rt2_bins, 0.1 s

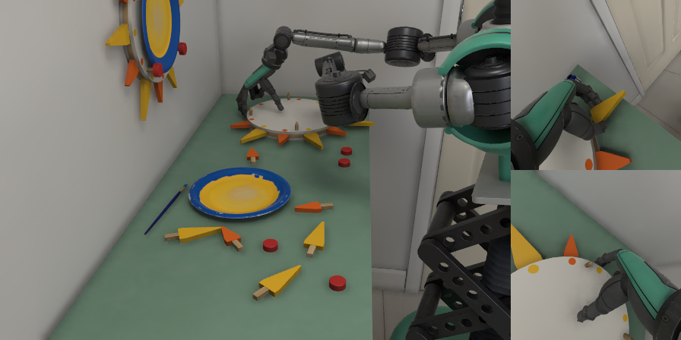R 707 -189 35, -19 -5 -98, 95 24 -20, 96, tips 16 -12 123, 23 96 126, 7 106 125, -10 40 66, -21 39 60. L 454 -252 22, -3 -4 -100, 5 100 -5, 32, tips 15 -23 124, 24 -69 125, 6 -71 125, -10 -40 61, -21 -40 55. Base. Camera 18 1131 603, 42 -78 -46, -89 -46 -3

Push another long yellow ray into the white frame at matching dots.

0 128 128 128 128 128 128 0 128 128 128 128 129 128 128 128 128 128 128 128 128 128 128 128 127 128 128 127 135 209 128 128 128 128 128 128 128 128 128 128 128 127 128 128 128 128 128 128
